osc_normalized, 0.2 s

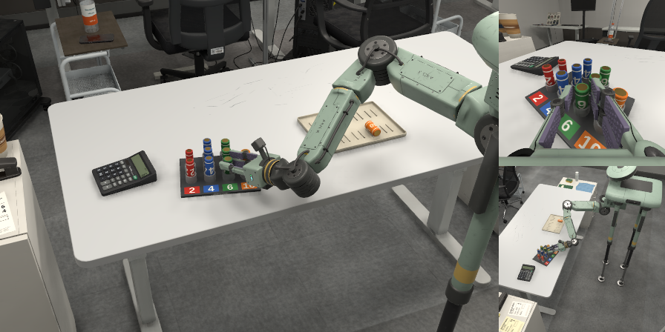R 621 490 65, 86 42 -30, 44 -90 0, 33. Base. Camera -512 848 956, 75 -27 -61, -35 -94 -1

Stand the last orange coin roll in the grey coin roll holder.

[-0.030, -0.017, 0.049, 0.000, 0.000, 0.000, 0.46, 0.000, 0.000, 0.000]
